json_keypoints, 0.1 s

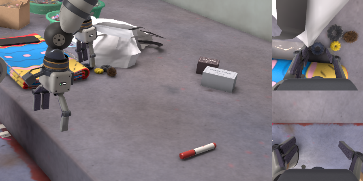R 259 -312 105, -5 0 -100, 0 -100 0, 120. L 667 184 38, 17 1 -98, 8 -100 0, 55. Camera -227 -1253 682, 57 71 -41, 80 -59 10
{"right": {"points": [265.6, -312.0, 225.2, 259.5, -241.9, 105.4, 259.4, -381.9, 105.3]}, "left": {"points": [646.6, 182.6, 156.2, 670.6, 146.7, 38.0, 664.3, 221.6, 37.9]}}

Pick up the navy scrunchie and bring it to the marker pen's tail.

{"left": {"points": [646.7, 182.6, 156.2, 670.6, 146.8, 38.1, 664.3, 221.7, 38.0]}}
